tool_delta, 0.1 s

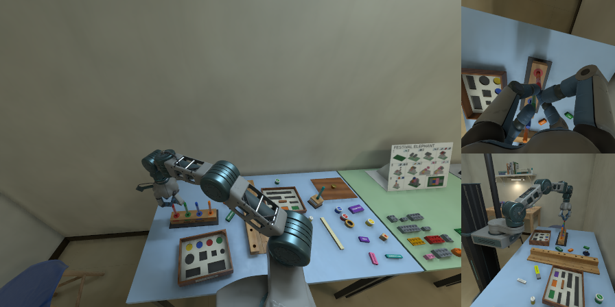R -286 642 444, 0 100 0, 47 0 88, 0, tips 0 -8 157, 21 0 124, 0 9 157, -21 0 125. Base. Camera 1569, 0 61 79, 100 0 0

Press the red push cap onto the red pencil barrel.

R500500498t500500499i500500500m500499499r499500500 B500500500
